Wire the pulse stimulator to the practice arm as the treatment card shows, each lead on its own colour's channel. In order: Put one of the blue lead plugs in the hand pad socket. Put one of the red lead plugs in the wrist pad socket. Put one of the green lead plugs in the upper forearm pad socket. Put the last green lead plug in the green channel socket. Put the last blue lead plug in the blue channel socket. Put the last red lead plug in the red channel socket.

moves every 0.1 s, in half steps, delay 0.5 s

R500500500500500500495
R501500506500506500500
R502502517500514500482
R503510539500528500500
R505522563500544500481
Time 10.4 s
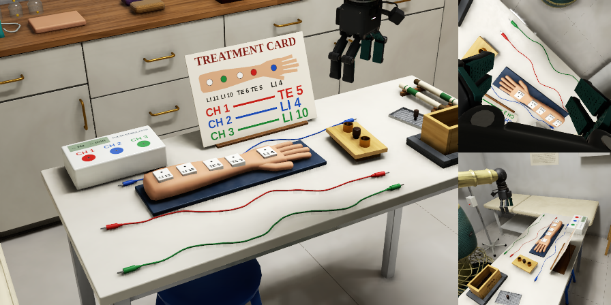C530 R562637569500600500437500422112e680571591

R507534585500556500500e514506508
R511544599500562500481e512510514
R512554605500560500500e506512515
R509558604502556499484e501512515
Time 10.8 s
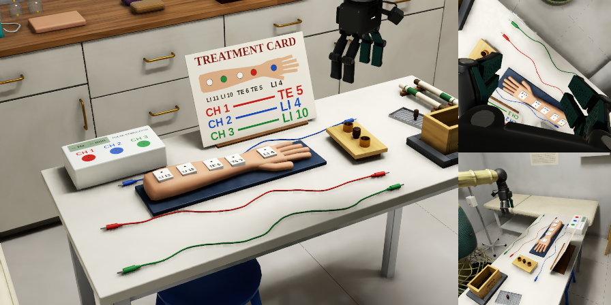C530 R562638574500600500428500430094e681571591

R510562602502552499500e496516518
R510564602503550501489e494518519
R511566603503548501500e491520521
R512566601502546499497e486522521
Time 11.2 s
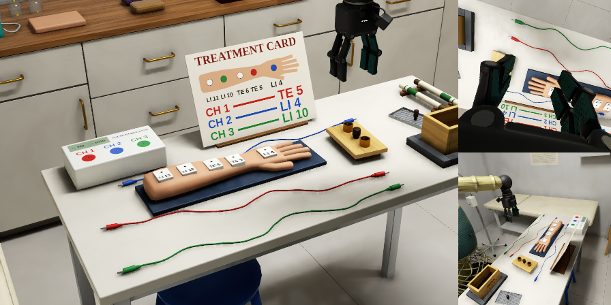C530 R564647595500600499405500468064e683573594

R512566601502546499500e485524522
R512566601503546501500e483524523
R513568600503548501500e479526525
R512570598501548502500
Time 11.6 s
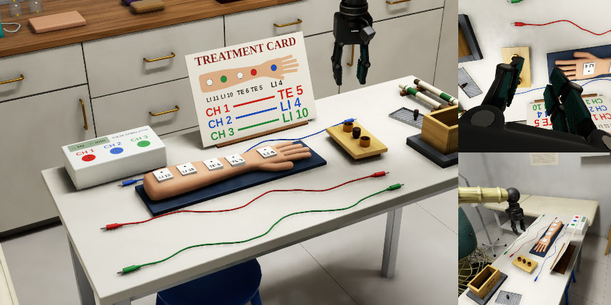C530 R567661617500600500400500507043e682577598

R513574595500550500500
R514576593502554499500e467534523
R511576578503556501500e468532520
R508576561503554501500e467530515
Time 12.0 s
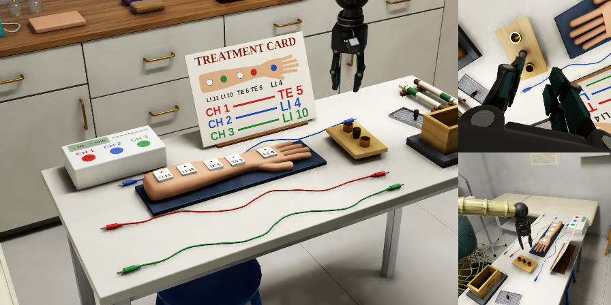C530 R570676640500600500409501541040e678583604

R507564542503544501500e472522511
R504544523502532499500e480514504
R502520508502518499500
R500508500
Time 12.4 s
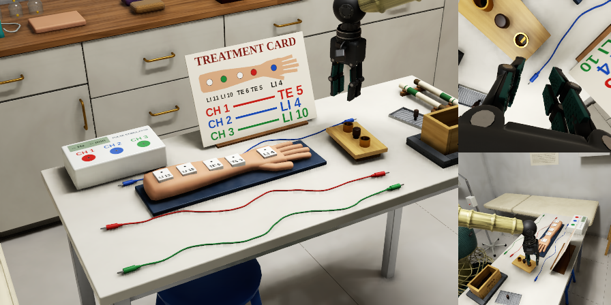C530 R573693660500600499433501574040e672590609

hold
hold
hold
hold
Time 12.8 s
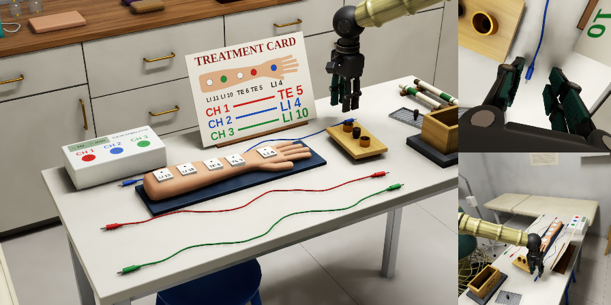C530 R574703666501600499454501589040e667594611

R499498498
R498498496
hold
R499498498
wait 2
R500510496500500500494
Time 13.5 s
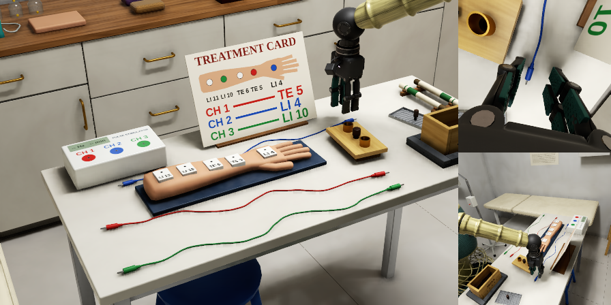C530 R574703666500600500454500589040e667594610

R501524493500502500484
R500538491
R500544491500502500500
R499538494
R500528496501502502500e499512510
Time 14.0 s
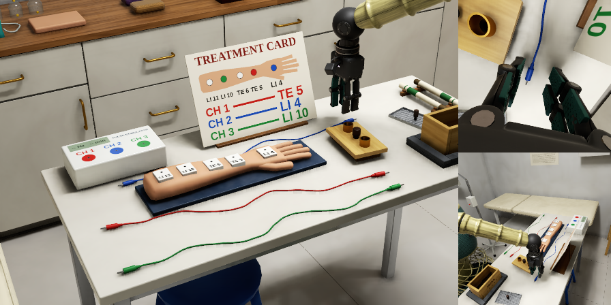C530 R573703666500600500454500589040e666594610

R501518497
R502512499
hold
R500504500500500500490
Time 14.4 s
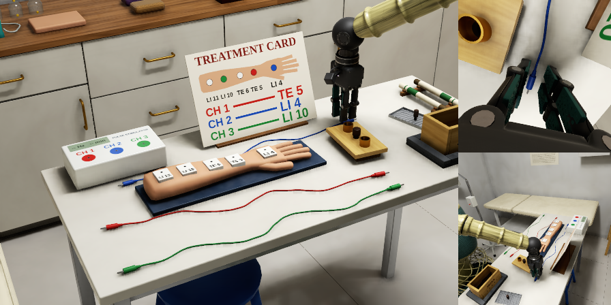C530 R573712664501600500455501589024e664596611

R500504500500500500476
hold
hold
hold
